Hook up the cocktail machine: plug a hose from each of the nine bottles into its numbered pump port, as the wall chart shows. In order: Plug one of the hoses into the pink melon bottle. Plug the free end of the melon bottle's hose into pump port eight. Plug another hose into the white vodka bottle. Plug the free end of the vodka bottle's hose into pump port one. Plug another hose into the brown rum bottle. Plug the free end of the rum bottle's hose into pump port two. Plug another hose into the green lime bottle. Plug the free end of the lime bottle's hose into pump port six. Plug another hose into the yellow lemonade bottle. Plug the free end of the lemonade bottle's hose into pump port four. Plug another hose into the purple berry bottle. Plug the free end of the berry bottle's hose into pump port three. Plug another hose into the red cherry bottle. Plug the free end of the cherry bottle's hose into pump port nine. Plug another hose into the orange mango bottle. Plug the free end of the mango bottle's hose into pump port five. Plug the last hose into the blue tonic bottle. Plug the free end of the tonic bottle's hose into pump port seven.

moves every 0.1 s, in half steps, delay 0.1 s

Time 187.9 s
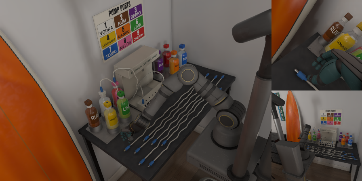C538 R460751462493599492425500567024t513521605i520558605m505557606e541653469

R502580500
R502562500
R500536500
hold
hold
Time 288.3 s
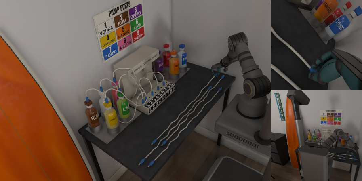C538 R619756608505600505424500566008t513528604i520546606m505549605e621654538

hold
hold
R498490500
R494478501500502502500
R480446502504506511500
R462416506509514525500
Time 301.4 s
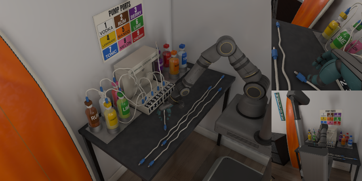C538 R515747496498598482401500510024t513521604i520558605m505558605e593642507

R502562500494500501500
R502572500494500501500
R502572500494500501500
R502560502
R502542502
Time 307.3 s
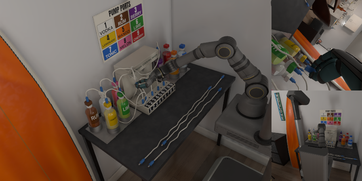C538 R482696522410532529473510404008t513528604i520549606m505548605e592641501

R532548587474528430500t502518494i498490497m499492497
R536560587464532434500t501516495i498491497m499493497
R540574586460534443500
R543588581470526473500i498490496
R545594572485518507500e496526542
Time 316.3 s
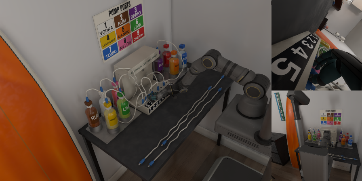C538 R497744550415523548449489415021t513523604i520557605m506556605e583669523

R515496493m501503500
R541486480t501496501
R568478464m499500500
R598468448t499500500m499499500
R618462439
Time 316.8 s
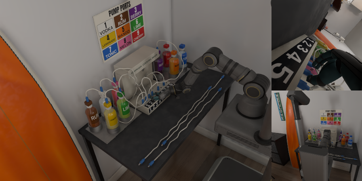C538 R505742545415523548449489415026t513519605i520557605m506559605e586662522

R637458440491502498500
R645456450480506494500t500501500
R641466482458516486500
R630480517437526480500
R621496551423534475500
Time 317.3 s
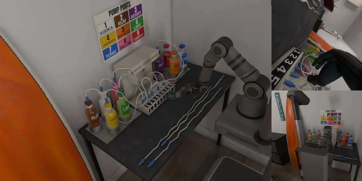C538 R530735538420535548443479421024t513521605i520557605m506558605e597647519

R614506571419542473500
R615510583421548473500
R616512589425552472500
R621512592429558472500
R625508591433562473500
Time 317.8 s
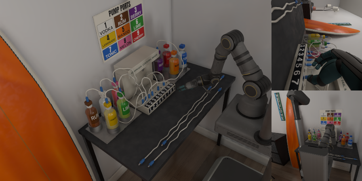C538 R552738553444571542418460458024t513521605i520557605m506558605e608641520

R630504588440568473500
R634500585443572473500
R636496579447576472500
R635496573449578471500
R632496565452580473500
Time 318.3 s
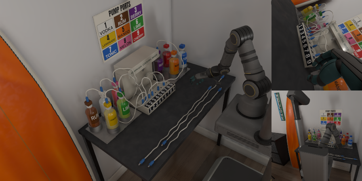C538 R578739568475592529405471513024t513521605i520557605m506558605e617635516

R626502558456580472500
R610516549460576473500
R591532537464568475500
R560538525474552481500
R535536513483532487500
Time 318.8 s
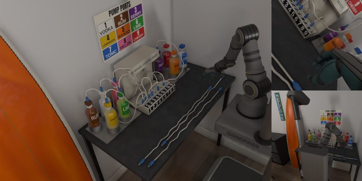C538 R599743576501600509420495560024t513521605i520557605m506558605e620633514

R516524507
R505514503497506496500
hold
hold
hold
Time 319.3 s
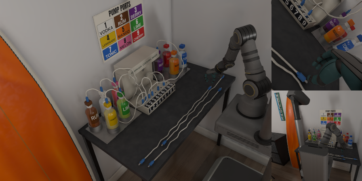C538 R601746577505600506424500565024t513521605i520557605m506558605e618634516

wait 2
R498514500
R498530502
R496554503e471532538
R496568503
R496570503
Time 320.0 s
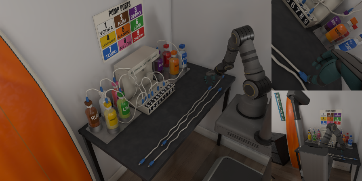C538 R601752577505600505424500565024t513521605i520557605m506558605e615638521

R496562503
R495542505
R491524508
R490512510
R490510510
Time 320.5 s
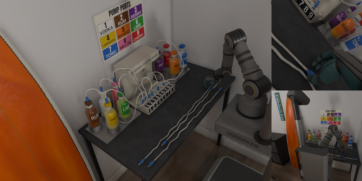C538 R599761578505600506424500565024t513521605i520557605m506558605e612644526

R491510508
R493510506
R496510503t500504500i500498500m500497500
R498510502t500507500i500496500m500495500
Rt500502499i500496500m500495500
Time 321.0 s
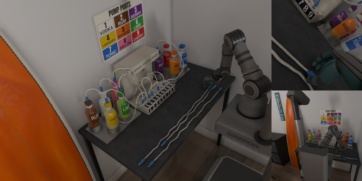C538 R598761579505600505424500566025t512518605i520555605m506555605e611645527

Rt500502499i500496500m500495500
Ri500496500m500495500
Rt500501500i500496500m500495500
Ri500495500m500495500
Ri500495500m500495500
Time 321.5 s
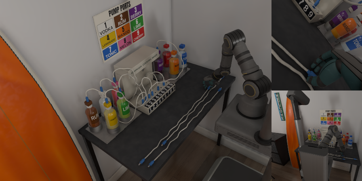C538 R598761579505600505424500566019t512517604i520549605m506548605e611645527

Ri500495500m500495500
Ri500495500m500495500
Ri500495500m500495500
Ri500495499m500494500
Ri500494498m500500499
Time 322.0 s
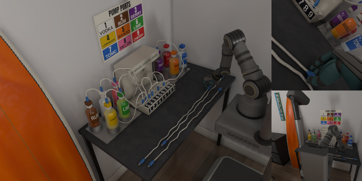C538 R598761579505600505424500565012t512517605i520542605m506541606e611645527

Rt501511498i498496498m499496497
Rt502519496i497495498m498492495
Rt502525493i497493497m498489494
hold
R498504502i498493497
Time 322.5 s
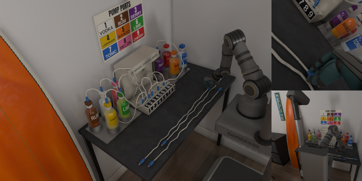C538 R599761579505600505424500566007t513519604i519538604m505539604e611645527

R498498502t502524493
R498488502t502525493i497493497m498490495
R498476502t502525493i497492496m498489495
R500466502
R502466500t501516495i499496498m498489494
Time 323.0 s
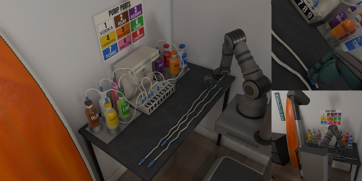C538 R598759579505600506424500565000t513530603i518536603m505535604e612643525

R500474500t502510497i499496498m499496498
Rt501511497i499498499m500501498
Rt501512496i500497498m499500498
Rt501513495i499496498m499499497
Rt502513495m500497498
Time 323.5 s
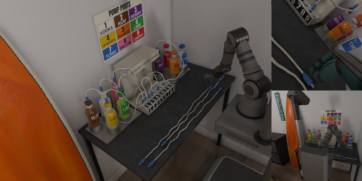C538 R598755579505600506424500565000t513532603i519538604m504536603e613641523

Rt502513494i498494497m500496497
Rt501509497i498496498m500498499
Rt500505498i498498499m499500499
Rt500501500i499502500m500505501
Rt499493501i500513501m501515502
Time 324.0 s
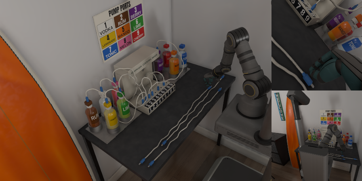C538 R598755579505600506424500565000t513533603i520540604m505538603e613641523

Rt499488502i502517502m501519503
Ri501515501
Ri500509500
hold
hold
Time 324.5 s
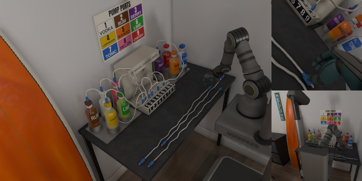C538 R598755579505600506424500565024t513521604i521558605m506557606e613641523

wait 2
R500500500500502500500
R498506498500506500500
R495512495500512500500
R492518491500518500500
R490522490500522500500
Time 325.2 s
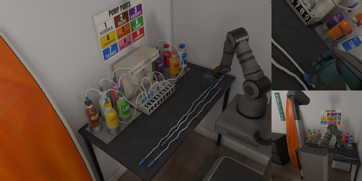C538 R598757578505600505428500570024t513521604i520558605m506557606e612641523

R493522493500518500500
R495524497
R500522500
R500518500
R504512497
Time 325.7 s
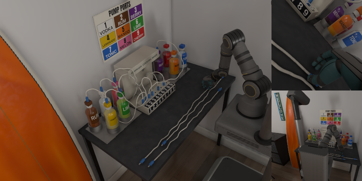C538 R597761578505600505433500574024t513521604i520558605m506557606e609644524

R507506494
R513502495
R518502496
R519502502
R516504507
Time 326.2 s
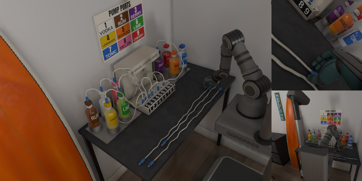C538 R599762577505600505433500574023t513522604i520558605m506557606e609644525

R512504508
hold
Rt497498500
hold
Rt496497500
Rt495497500
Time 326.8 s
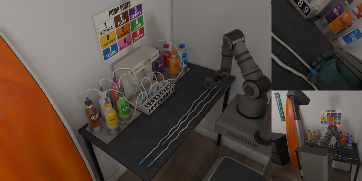C538 R600762578505600505433500574023t515522604i520558605m506557606e610644526

hold
Rt494497501
hold
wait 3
R503506504t497502500i500497500m499496499
Rt499505500i500495500m499494500
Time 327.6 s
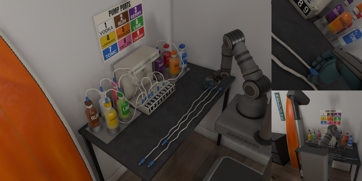C538 R600762578505600505433500574024t513521605i520558605m506557606e610644526

Rt499506500i500495500m500494500
Rt500506500i499495500m500495500
Rt500506500i499494500m500494500
Rt500502500i500494500m500499500
Rt500501499i500494500m500500499
